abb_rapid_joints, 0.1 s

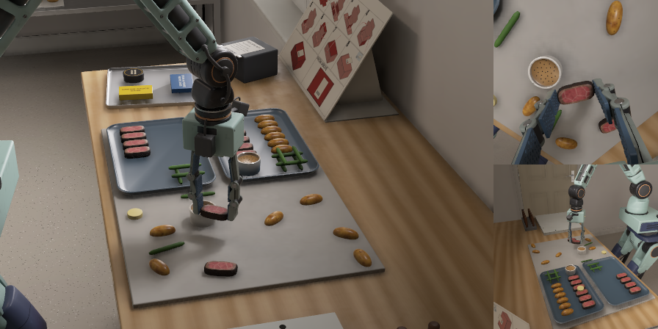R joints 6 33 22 115 -20 36 -36, 461 95 79, 0 0 -100, 91 -41 0, 55. Torso joints 383. Base. Camera 410 -1186 894, 7 87 -50, 100 -8 0
MoveAbsJ [6.0,32.8,22.2,114.9,-20.2,35.7,-36.3], vmax, fine, tool0;
g_MoveTo 55.0;
Set_torso [382.8];
Set_base [0.0,0.0,0.0];

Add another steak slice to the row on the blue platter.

MoveAbsJ [0.5,31.5,24.0,117.3,-21.5,35.1,-33.5], vmax, fine, tool0;
g_MoveTo 53.6;
Set_base [-0.2,0.0,0.0];
